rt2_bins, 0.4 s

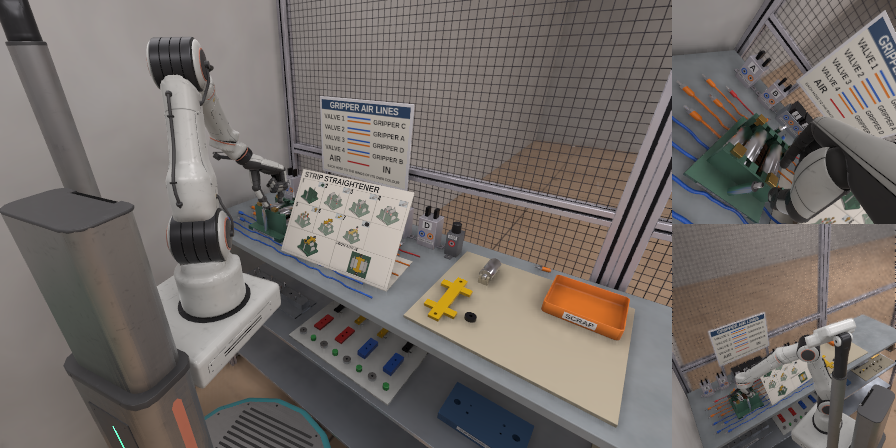R 553 165 138, -6 -23 -97, 96 -28 1, 21, tips 21 37 177, 21 96 178, 9 62 105, -14 57 94, -30 55 84. Base. Camera -408 -561 640, 80 39 -45, 43 -90 -2

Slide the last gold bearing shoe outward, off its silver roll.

0 127 129 128 128 128 128 217 128 128 128 128 128 128 128 128 128 128 128 128 128 128 128 128 128 128
